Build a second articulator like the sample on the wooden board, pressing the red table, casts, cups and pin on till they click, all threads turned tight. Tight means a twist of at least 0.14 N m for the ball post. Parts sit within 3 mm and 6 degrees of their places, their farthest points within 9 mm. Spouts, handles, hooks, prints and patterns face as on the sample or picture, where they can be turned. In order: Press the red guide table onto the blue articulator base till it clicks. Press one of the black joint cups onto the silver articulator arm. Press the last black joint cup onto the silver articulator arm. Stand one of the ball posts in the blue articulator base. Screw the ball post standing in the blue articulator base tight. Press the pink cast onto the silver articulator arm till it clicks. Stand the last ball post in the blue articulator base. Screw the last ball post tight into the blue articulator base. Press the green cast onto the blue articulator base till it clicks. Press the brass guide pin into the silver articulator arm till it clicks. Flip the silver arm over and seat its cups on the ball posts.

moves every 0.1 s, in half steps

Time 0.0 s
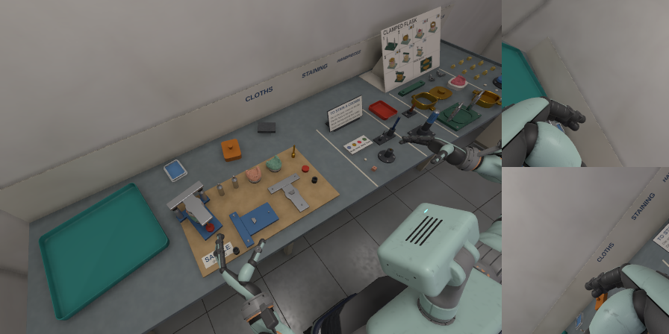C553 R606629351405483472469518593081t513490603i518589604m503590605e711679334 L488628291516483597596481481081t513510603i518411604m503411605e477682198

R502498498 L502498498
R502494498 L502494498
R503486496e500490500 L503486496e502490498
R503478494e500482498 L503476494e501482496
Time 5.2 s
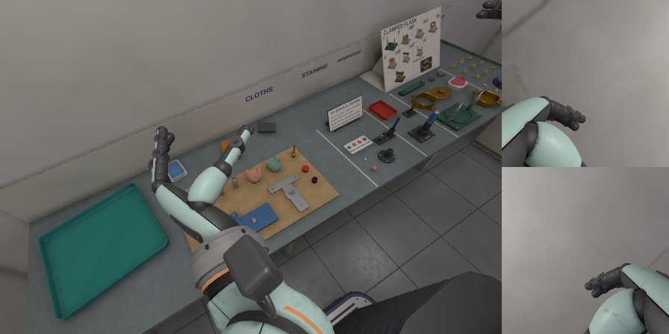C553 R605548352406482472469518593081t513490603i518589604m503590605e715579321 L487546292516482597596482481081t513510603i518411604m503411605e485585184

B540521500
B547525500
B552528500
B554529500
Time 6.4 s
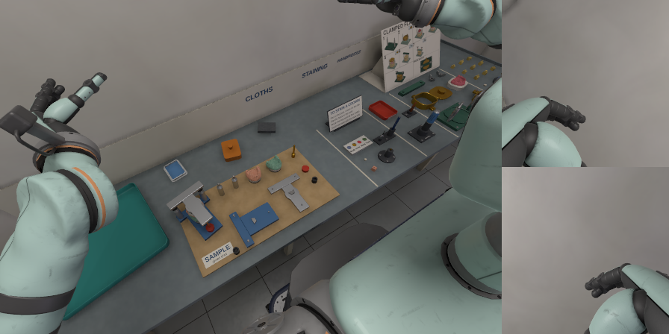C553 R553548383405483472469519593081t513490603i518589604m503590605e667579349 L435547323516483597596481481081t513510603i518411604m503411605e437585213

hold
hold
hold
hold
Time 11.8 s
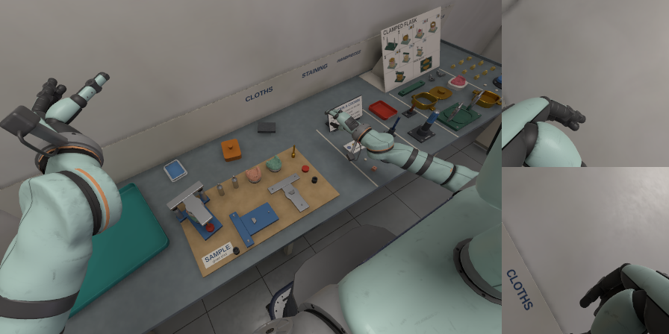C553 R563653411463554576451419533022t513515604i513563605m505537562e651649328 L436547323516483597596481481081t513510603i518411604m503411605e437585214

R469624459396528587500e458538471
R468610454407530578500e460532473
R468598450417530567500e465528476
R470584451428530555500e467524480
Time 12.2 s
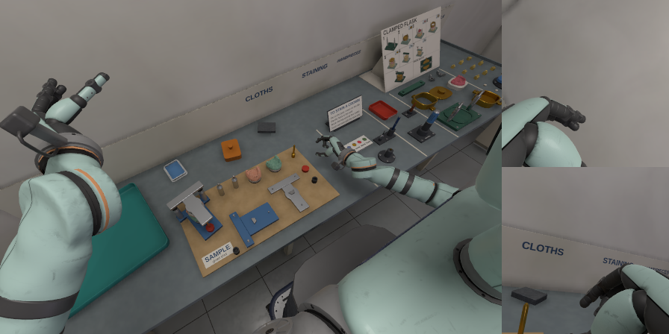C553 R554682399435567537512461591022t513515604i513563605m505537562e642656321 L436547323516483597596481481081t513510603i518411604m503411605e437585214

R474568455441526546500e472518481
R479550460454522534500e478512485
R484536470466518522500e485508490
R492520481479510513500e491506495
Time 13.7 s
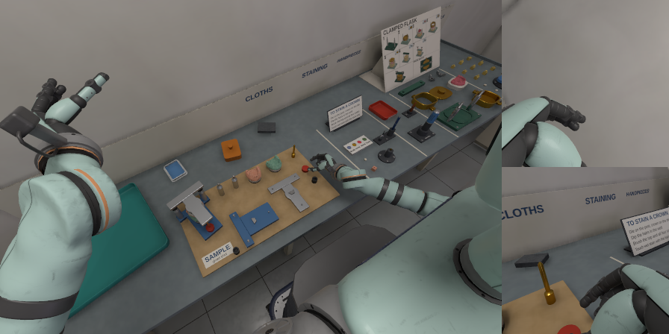C553 R549695390425560526533500594022t513515604i513563605m505537562e636660318 L436547323516483597596481481081t513510603i518411604m503411605e437585214

R494526501
R488530503
R486524504500500502500
R490516503t500503500i500498500
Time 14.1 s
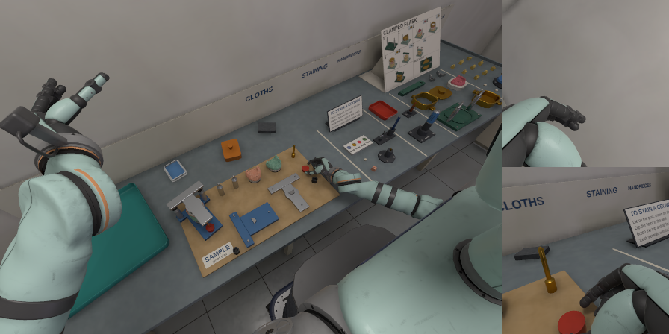C553 R546701391424560527533500594022t513515604i513563605m505537562e632662317 L436547323516483597596481481081t513510603i518411604m503411605e437585214

R494510501t500506500i500495500
R498504500
Rt500505500i500495500
Rt500499500i500498500
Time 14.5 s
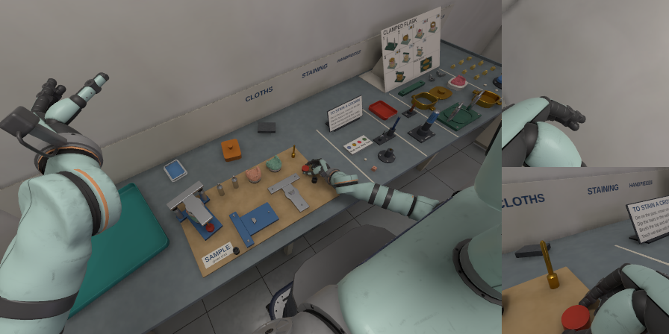C553 R545703391424560527533500594016t513520605i513560605m505537562e630662317 L436547323516483597596481481081t513510603i518411604m503411605e437585214

Rt500503499i500496499
Rt500507498i501492498m500500498
Rt500511498i501490498m500500497
R502494500i501491498
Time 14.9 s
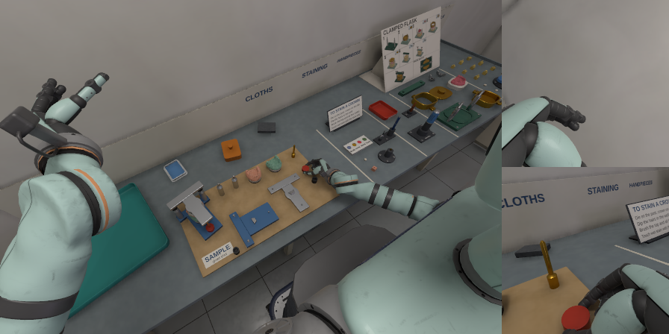C553 R545703391424560527533500594014t513520604i513558605m505537560e630662317 L436547323516483597596481481081t513510603i518411604m503411605e437585214

R502486500t501511498i501490498m500500497
R497478494500498500500m500500497
R481474480500492500500e507496507
R466474466500488500500m500500497e501498508
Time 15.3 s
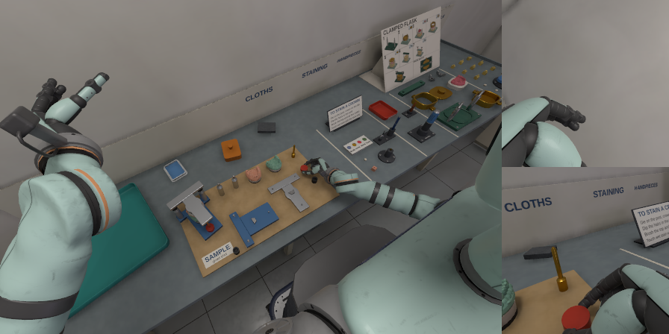C553 R542698388424560524530500596014t513521604i513558605m505537557e631662318 L436547323516483597596481481081t513510603i518411604m503411605e437585214

R450480450500482500500e492502501
R438488435500478500500e486504498
R435494427500476500500m500500498e484504498
R437496427500476500500e482506498
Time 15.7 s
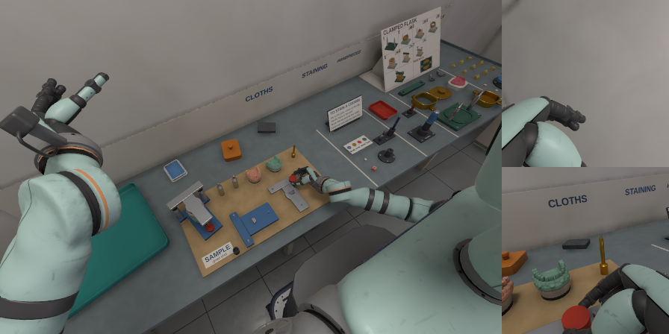C553 R528697373421560511514500599014t513521604i513558605m505537555e628663317 L436547323516483597596481481081t513510603i518411604m503411605e437585214

R439496427500476502500e480506498
R440496425500476502500m500501498e478504501
R440494425500474500500
R442494424500474500500
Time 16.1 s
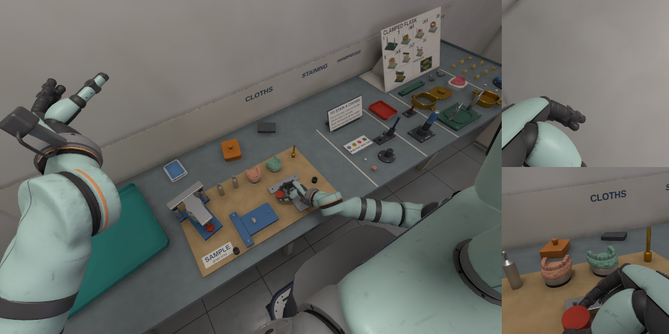C553 R514696356420560497495499600014t513521604i513558605m505538553e623664317 L436547323516483597596481481081t513510603i518411604m503411605e437585214

R449492430500478500500
R458490437498480500500e479502507
R470492455498484500500e487500510
R485494474500490502500e491500505
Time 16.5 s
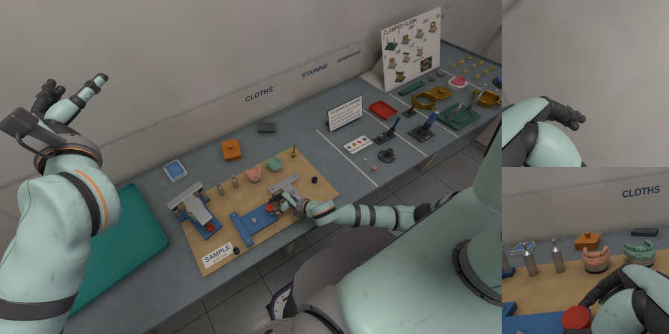C553 R506695344421560486482500598014t513521604i513558605m505538552e618664317 L436547323516483597596481481081t513510603i518411604m503411605e437585214

R495494489500496502500e497498504
hold
hold
hold
R502504500498500500500
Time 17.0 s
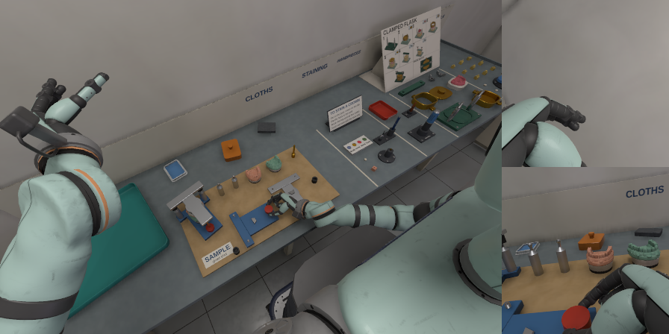C553 R505695343421560485481500598014t513521604i513558605m505538552e617664317 L436547323516483597596481481081t513510603i518411604m503411605e437585214

R502510500
R502510500
R502508500498500500500
R502506500
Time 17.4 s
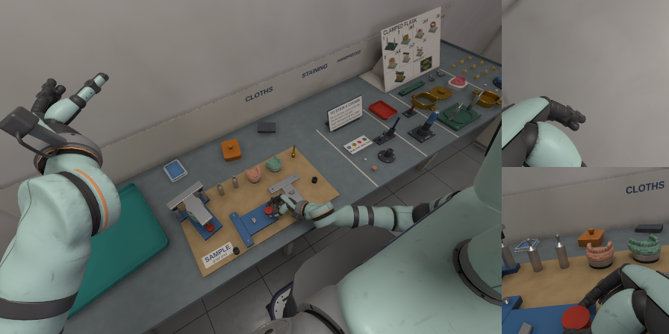C553 R505697343421560484481501598014t513521604i513558605m505538552e617664317 L436547323516483597596481481081t513510603i518411604m503411605e437585214

R504506500t501508498i501492498
R504502500t500503500i500497500
R502496500t500499500i500501500
R502494500t500498500i500501500
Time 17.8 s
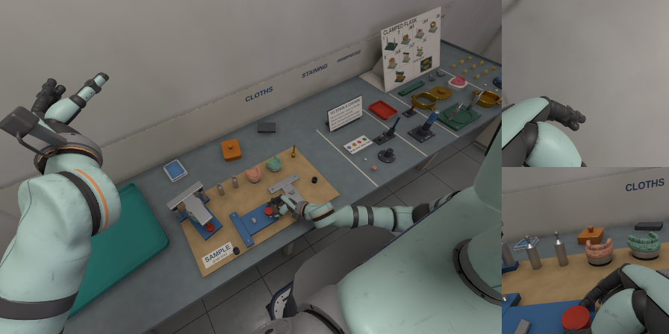C553 R505698343421560484481501598016t513520605i512559606m505538552e617664316 L436547323516483597596481481081t513510603i518411604m503411605e437585214

R502494500t500498500i500502500
R502490500t500498500i500502500
R502488500t500497500i500503500
R502488500t500497500m500499503
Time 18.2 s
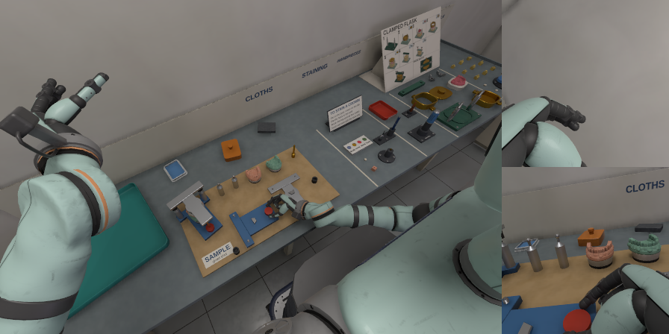C553 R505697343421560484481501598019t512518605i512561605m505538552e617664317 L436547323516483597596481481081t513510603i518411604m503411605e437585214

R502488500t500504500i500496500m500499510
R502490500t500506500i500494500
R502492500i500494500
Rt500505500i500494500
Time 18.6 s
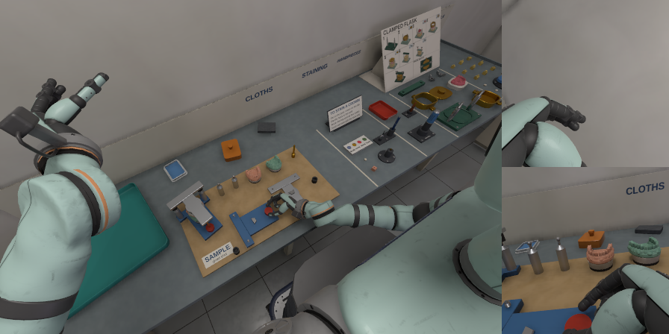C553 R505695343421560484481501598013t512521605i513558606m505536562e617664317 L436547323516483597596481481081t513510603i518411604m503411605e437585214

Rt500504500i500494500
Rt500504500
Rt500501499
R504504500t500506499i501493498m500500499
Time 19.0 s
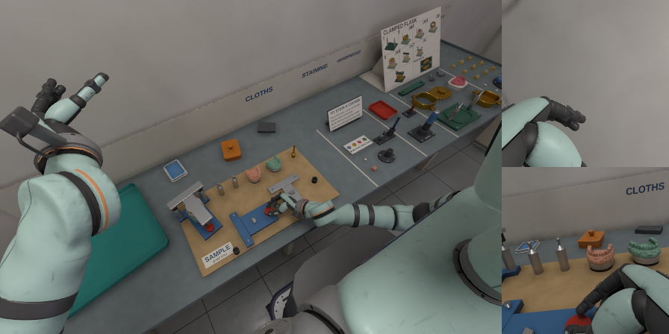C553 R505695343421560484481501598006t513525604i513552606m505537562e617664317 L436547323516483597596481481081t513510603i518411604m503411605e437585214

R504510500t500501500i500498500m499500500
R502510498t501504499i501495498m500500499
R502512498t501508498i501494498m500500497
R502516500i501494498
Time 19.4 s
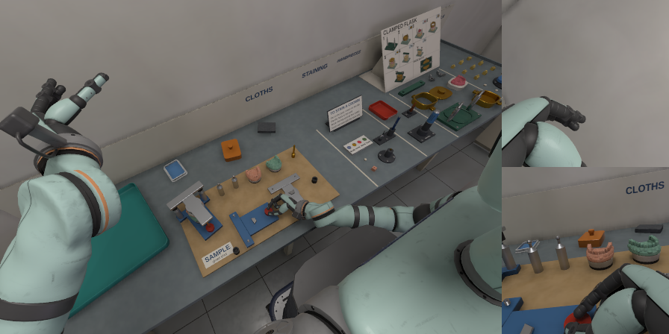C553 R505697343421559484481501598001t514527604i515545603m505537561e617664316 L436547322516482597596481481081t513510603i518411604m503411605e437585214

R502520502t500508498
R500522502t499508498m500500497
R500522502t498506498i499503501
R500522502t498504499i499504502m500500497e496500500
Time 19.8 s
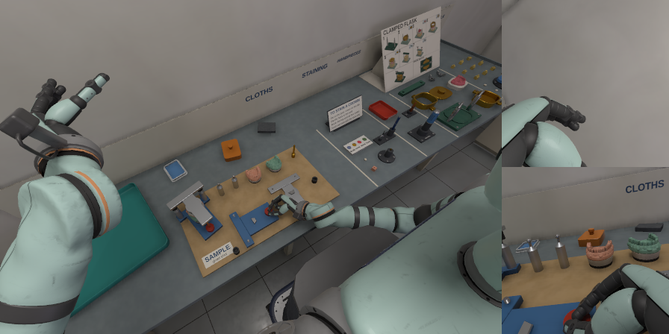C553 R505697342420558484481501598000t516528604i516540601m505537557e617664316 L437547322516482597596481481081t513510603i518411604m503411605e437585214

Rt497502500i498506503m500500497e496500500
Rt497501500i498506503m500500499
Rt497500500i498507503m500500501
hold
R500514502t497499500i498509503m500500503
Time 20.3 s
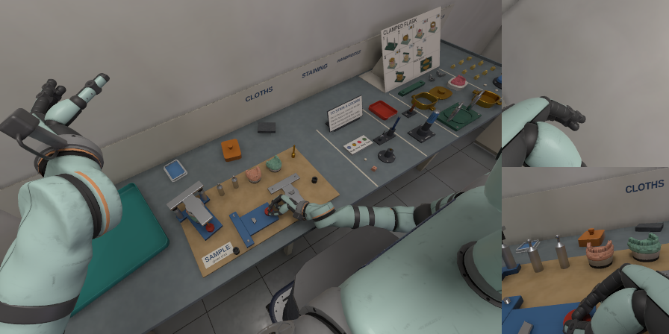C553 R505697343420558484481501598000t516528604i516540601m505537556e617664317 L436547322516482597596481481081t513510603i518411604m503411605e437585214

R500506502t497497500i498512504m500500504
R500496502t497496501i497514504m500500505
R500488502t497495501i497515504m500500504
R506482503i497515503m500500502
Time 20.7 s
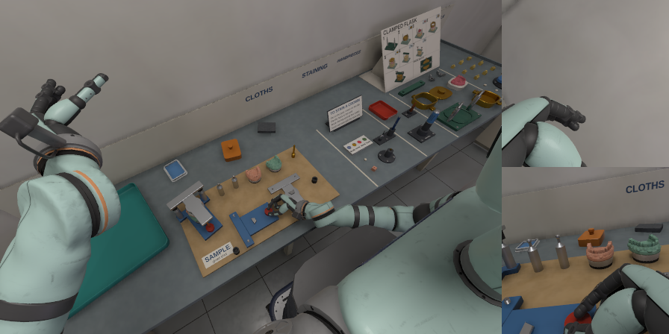C553 R505696343421560484481501598005t513525605i514549604m505537561e617664317 L436547322516482597596481481081t513510603i518411604m503411605e437585214

R517478506i498510501m500500501
R534478512502506500500t500495500i500507500e529496505
R549478520502510500500i500503500
R566488532500516500500
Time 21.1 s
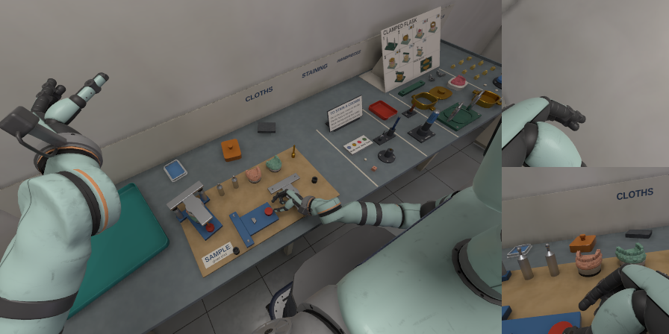C553 R511692346421560488485501599014t513521605i512560606m505537562e623664318 L436547323516483597596481481081t513510603i518411604m503411605e437585214

R578498543500522500500
R582504546500526500500e549494470
R582504548502526502500e545494472
R581502549502526502500e541492471
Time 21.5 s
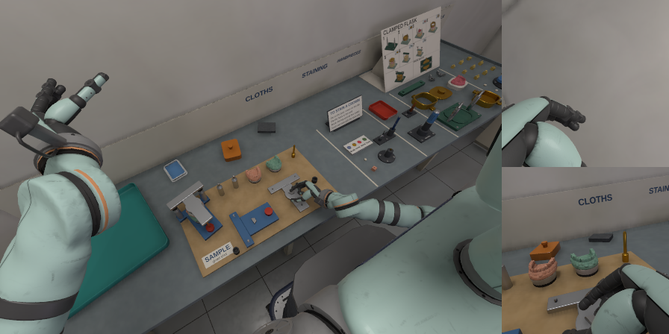C553 R529693357420560502503501600016t513520605i512560606m505537562e634662312 L436547323516482597596481480081t513510603i518411604m503411605e437585214

R581504549500526500500e535492472
R582504548500526500500e533492474
R580504547502526500500e529492474
R572502544502524500500
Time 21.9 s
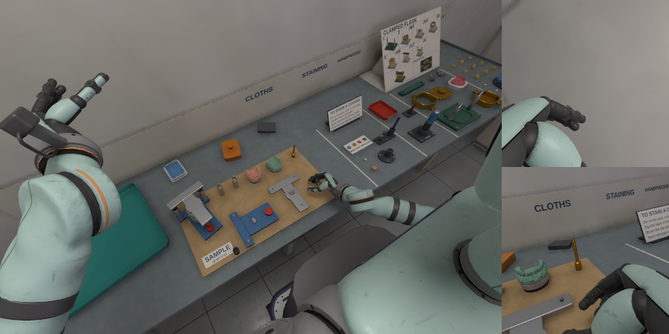C553 R546694368422560517522500598016t513520605i512560606m505537562e642660307 L436547323516483597596481481081t513510603i518411604m503411605e437585214

R563502537500520500500
R545502525500514500500
R526500517502508500500
R513498508
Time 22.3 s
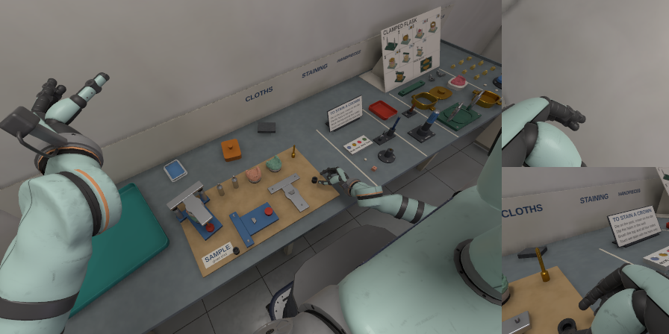C553 R557695375424560526532500595016t513520605i512560606m505537562e645659303 L436547323516483597596481481081t513510603i518411604m503411605e437585214

R504498501500502500500
hold
hold
hold
hold
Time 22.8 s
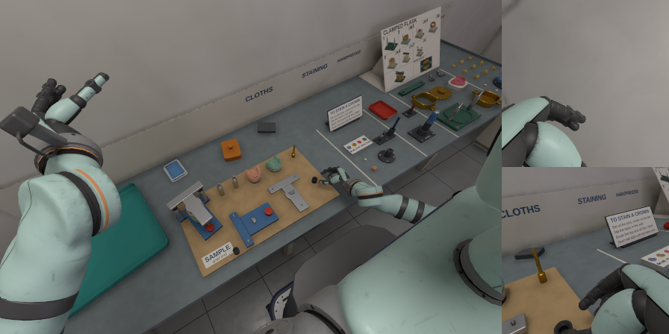C553 R557695375424560527533500594016t513520605i512560606m505537562e645659303 L436547323516483597596481481081t513510603i518411604m503411605e437585214

R496504502
R491510505
R487518506e483508510
R483524506e479508511
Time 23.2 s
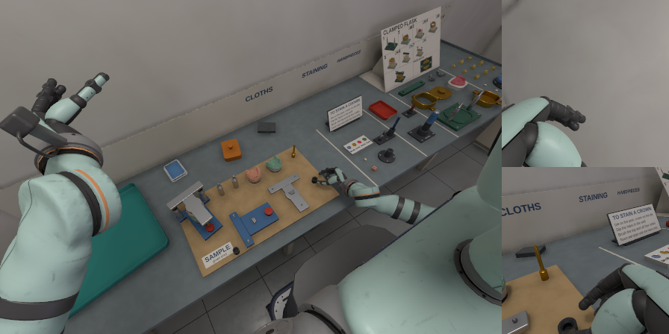C553 R555697376424560527533500594016t513520605i512560606m505537562e643660304 L436547323516483597596481481081t513510603i518411604m503411605e437585214

R485520506
R490514503t500505500i500495500
R496508502t500507500i500493500
R498502500i500493500
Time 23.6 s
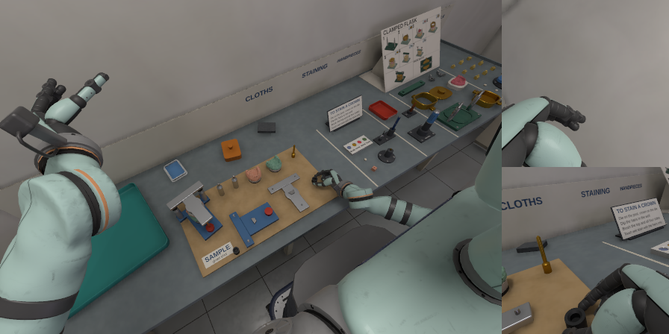C553 R552701377424560527533500594011t513523605i512557606m505537562e639661305 L436547323516483597596481481081t513510603i518411604m503411605e437585214

R500500500t500506500i501493500
Rt500502499i501495499
Rt500506498i501491497m500500499
Rt501511497i502488496m500500497
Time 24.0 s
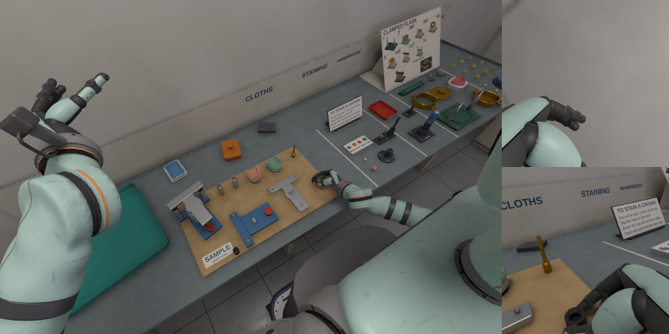C553 R552702377424560527533500594008t513524605i513554606m505537562e639662305 L436547323516483597596481481081t513510603i518411604m503411605e437585214

Rt501512496
R500496500m500500497
R500488500m500500497
R496476500t501511497
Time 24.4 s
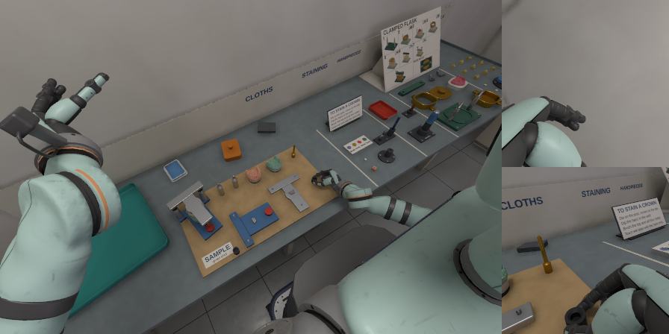C553 R552701377424560527533500594007t513525604i513553606m505537559e639662305 L436547323516483597596481481081t513510603i518411604m503411605e437585214

R475472507
R451472514m500500497
R436480518e445512531
R428488519e437512532
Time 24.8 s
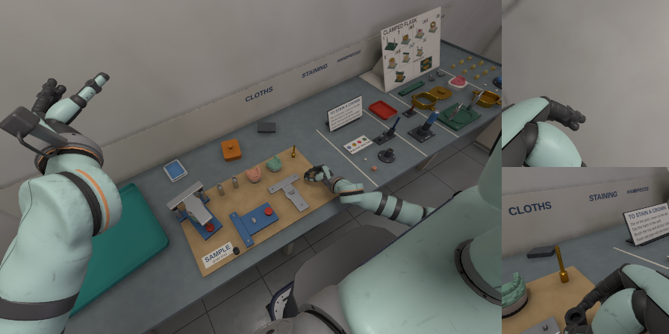C553 R542696379424560527533500594007t513525604i513553606m506537556e631663309 L436547322516483597596481481081t513510603i518411604m503411605e437585214

R446492517m500500498e448508522
R469492510e469504514
R488494503
hold
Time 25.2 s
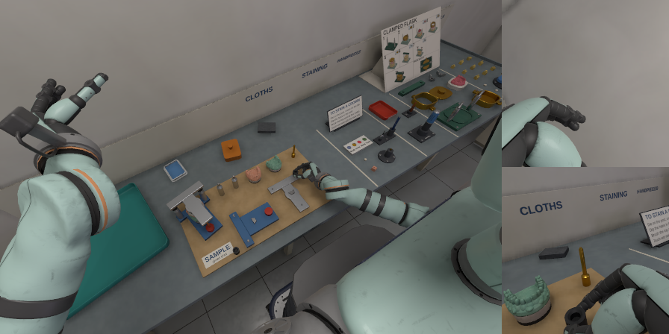C553 R533695382424560527533500594007t513525604i513553606m506537554e623665313 L435547323516483597596481481081t513510603i518411604m503411605e437585214

hold
hold
hold
R500498500
R500500500
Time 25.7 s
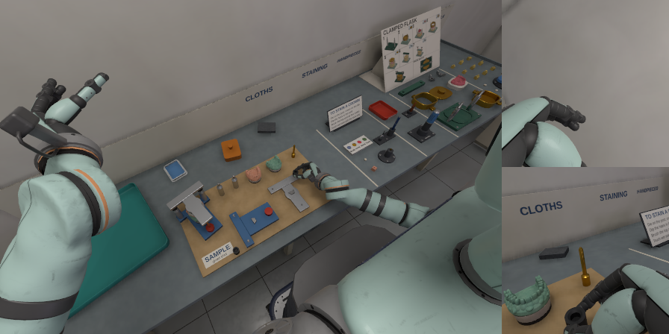C553 R533695382424560527533500594007t513525604i513553606m506537554e623665313 L436547323516483597596481481081t513510603i518411604m503411605e437585214

R502506500
R504510500
R504510500
R504508500
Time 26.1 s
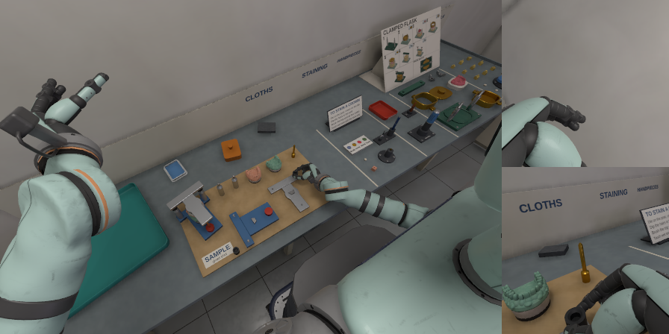C553 R533697382424560527533500594007t513525604i513553606m506537554e623665312 L436547323516483597596481481081t513510603i518411604m503411605e437585214

R502508500
R502504500
hold
R502498500
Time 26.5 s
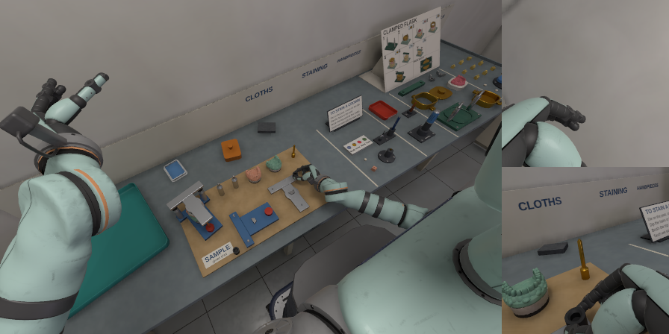C553 R533699382424560527533500594007t513525604i513553606m506537554e623665312 L436547323516483597596481481081t513510603i518411604m503411605e437585214

hold
hold
R502500500t504523491i504478490
R502504500t506538479i507464478m500500501
